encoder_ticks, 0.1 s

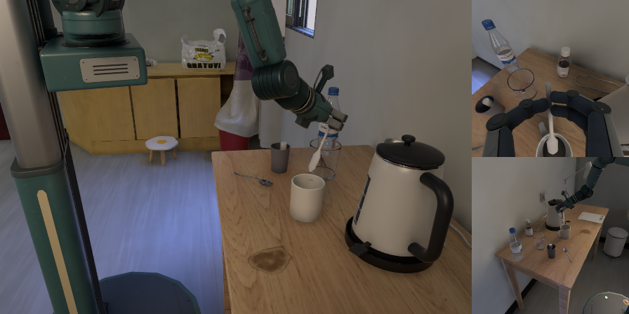R joints 89 -59 67 93 116 46 -69, 535 -247 220, 79 29 -54, 34 -94 0, 1, tips 0 -9 108, 10 6 109, -10 6 109. Torso joints 827. Camera 76 -887 496, 30 85 -43, 94 -33 0
3062,1380,2812,3103,3370,2575,1268,1,0,-9,108,10,6,109,-10,6,109,827

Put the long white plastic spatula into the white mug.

3065,1383,2831,3093,3373,2588,1259,0,0,-4,106,10,2,108,-10,2,107,827
